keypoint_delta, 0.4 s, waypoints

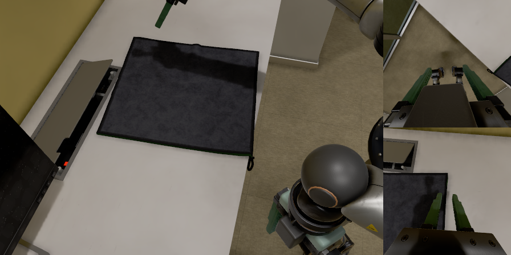R -96 718 961, -44 90 3, 22 7 97, 26. L 151 585 209, 0 100 0, -50 0 86, 80. Camera 798, 0 79 61, 100 0 0

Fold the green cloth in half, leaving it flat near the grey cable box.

R528480480560524500559517501 L500500500
